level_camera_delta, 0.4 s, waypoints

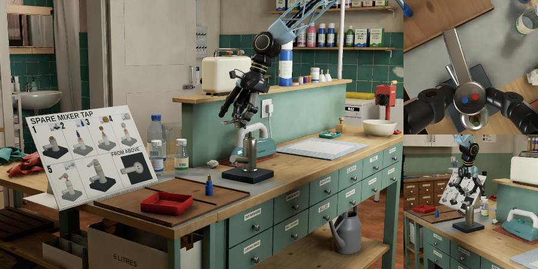R 137 261 1830, -34 93 -10, -36 -3 93, 31, tips 0 -30 175, 30 96 176, 0 25 177, -30 95 176. Camera 482, 0 17 99, 100 0 0

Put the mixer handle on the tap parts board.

R391568412502555501485t500525490i500500500m500462482r500500500
